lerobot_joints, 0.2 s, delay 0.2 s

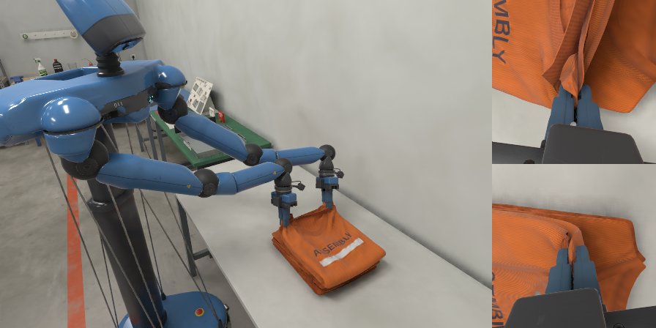R joints -48 54 36 -16 -99 166, 527 193 135, 11 -29 -95, -86 46 -24, 6. L joints 23 48 46 29 -96 -157, 674 352 135, 13 -47 -87, -66 62 -43, 7. Torso joints 700. Base. Camera 742 -741 902, -32 83 -46, 94 34 -5
{"right_j1.pos": -48.3, "right_j2.pos": 54.3, "right_j3.pos": 36.2, "right_j4.pos": -16.2, "right_j5.pos": -98.6, "right_j6.pos": 166.5, "right_grip.pos": 7, "left_j1.pos": 23.1, "left_j2.pos": 47.9, "left_j3.pos": 45.6, "left_j4.pos": 29.2, "left_j5.pos": -96.4, "left_j6.pos": -157.1, "left_grip.pos": 7, "t1.pos": 700.1, "forward.pos": 0.0, "left.pos": 0.0, "turn_left.pos": 0.0}

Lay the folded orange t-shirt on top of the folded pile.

{"right_j1.pos": -50.0, "right_j2.pos": 52.9, "right_j3.pos": 36.0, "right_j4.pos": -16.3, "right_j5.pos": -95.8, "right_j6.pos": 167.1, "right_grip.pos": 6, "left_j1.pos": 26.2, "left_j2.pos": 44.0, "left_j3.pos": 48.3, "left_j4.pos": 33.4, "left_j5.pos": -94.5, "left_j6.pos": -160.4, "left_grip.pos": 6, "t1.pos": 700.1, "forward.pos": 0.0, "left.pos": 0.0, "turn_left.pos": 0.0}
